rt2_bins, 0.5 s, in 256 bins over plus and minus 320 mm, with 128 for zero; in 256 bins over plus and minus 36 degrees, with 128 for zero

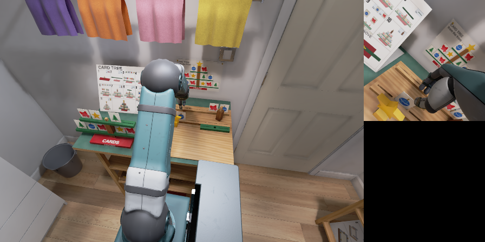R 85 -639 980, 0 0 -100, 2 -100 0, 19, tips 15 30 124, 21 64 126, 4 64 125. Base. Head -80 47. Camera -45 94 1650, 12 -67 -73, -98 -17 0

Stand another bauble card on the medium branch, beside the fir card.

0 129 128 116 128 128 128 204 128 128 128 128 128 128 128 128 128 128 128 128 128 128
